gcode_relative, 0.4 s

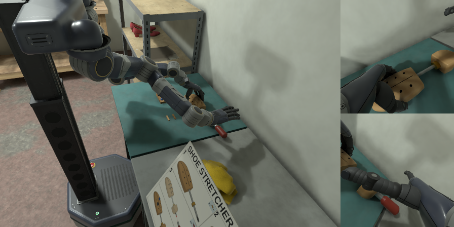R 588 -262 866, 39 4 -92, 90 21 39, 96, tips 122 2 33, 27 148 90, 5 158 97, -18 138 101, -40 122 86. L 580 -13 824, 1 -26 -97, -100 -4 0, 76, tips 15 -3 124, 21 -94 126, 4 -94 125, -12 -93 121, -28 -93 108. Base. Camera 89 -847 1556, 29 70 -65, 94 -35 4

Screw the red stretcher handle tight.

T1 G91 G1 X14.9 Y2.2 Z5.2 A-0.7 B-1.4 C1.7 S95.8
T2 G91 G1 X0.0 Y0.0 Z0.0 A0.0 B0.0 C0.0 S61.1
